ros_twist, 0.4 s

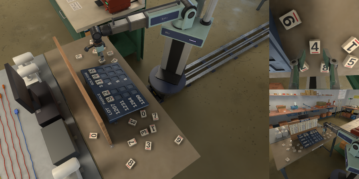R 537 -463 65, 2 -1 -100, -54 -84 0, 46. Base. Camera 1271 192 1100, -47 -23 -85, -44 90 0

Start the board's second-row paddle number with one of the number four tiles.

twist: {linear: {x: -0.001, y: 0.000, z: -0.010}, angular: {x: 0.01, y: 0.01, z: 0.00}}
gripper: {position: 0.046}
cmd_vel: {linear: {x: 0.000, y: 0.000}, angular: {z: 0.000}}
